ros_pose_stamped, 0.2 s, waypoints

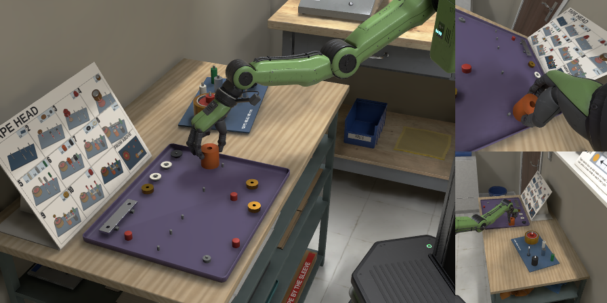R 738 -23 49, 0 0 -100, 96 28 0, 42, tips 15 17 124, 24 74 126, 6 75 125, -10 40 59. Base. Camera 920 1337 918, -14 -83 -54, -98 18 -2
pose: {position: {x: 0.7380, y: -0.0232, z: 0.0488}, orientation: {x: -0.599, y: -0.801, z: 0.001, w: 0.000}}
gripper: {position: 0.0418}
thumb: {thumb_x: 0.0150, thumb_y: 0.0174, thumb_z: 0.1244}
index: {index_x: 0.0241, index_y: 0.0738, index_z: 0.1257}
middle: {middle_x: 0.0063, middle_y: 0.0747, middle_z: 0.1252}
ring: {ring_x: -0.0099, ring_y: 0.0403, ring_z: 0.0590}
base: {forward: 0.0000, left: 0.0000, turn_left: 0.000}

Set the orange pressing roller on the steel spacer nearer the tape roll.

pose: {position: {x: 0.7380, y: -0.0232, z: 0.0548}, orientation: {x: -0.595, y: -0.804, z: -0.001, w: 0.001}}
gripper: {position: 0.0273}
thumb: {thumb_x: 0.0168, thumb_y: 0.0406, thumb_z: 0.1195}
index: {index_x: 0.0227, index_y: 0.0616, index_z: 0.1234}
middle: {middle_x: 0.0061, middle_y: 0.0630, middle_z: 0.1221}
ring: {ring_x: -0.0099, ring_y: 0.0413, ring_z: 0.0564}
